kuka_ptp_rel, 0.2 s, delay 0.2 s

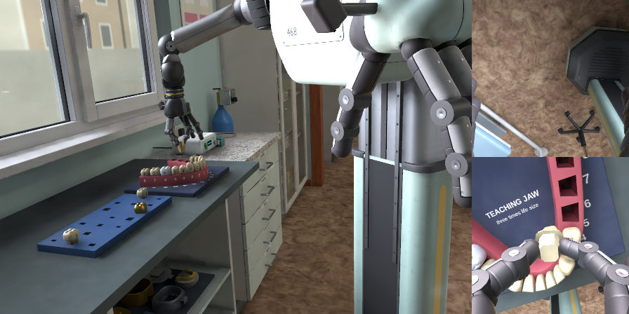R joints 75 114 -96 104 -70 0 -124, 211 -648 135, -1 -1 -100, -91 -41 2, 14, tips 0 -17 145, 23 82 144, 0 14 146, -23 78 145. L joints 2 130 -9 130 -58 25 -136, 353 433 313, 0 0 -100, 0 -100 0, 126, tips 0 76 145, 23 -74 147, 0 -74 147, -23 -74 147. Torso joints 784. Base. Camera 613 668 403, -41 -88 -24, -90 43 -7

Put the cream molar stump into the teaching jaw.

R: PTP_REL {A1 -0.27, A2 0.49, A3 -0.30, A4 -0.67, A5 0.59, A6 0.69, A7 -1.72}
R: GRIP(0.3)
